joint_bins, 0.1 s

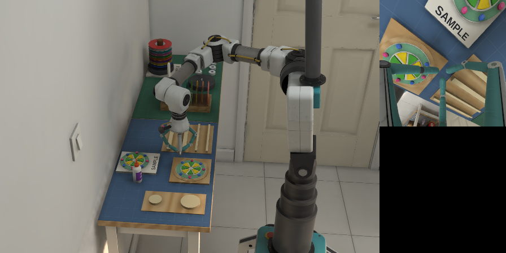R joints 91 31 -95 100 -98 87 -35, 493 -50 776, 1 -7 -100, 26 -96 7, 19, tips 0 -16 167, 14 8 168, -13 8 167. Torso joints 267. Base. Camera 110 1666 2099, 16 -81 -56, -98 -20 0

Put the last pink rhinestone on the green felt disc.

128 136 128 122 130 127 108 27 128 128 128 128 128 128 128 128 128 128 128 128 128
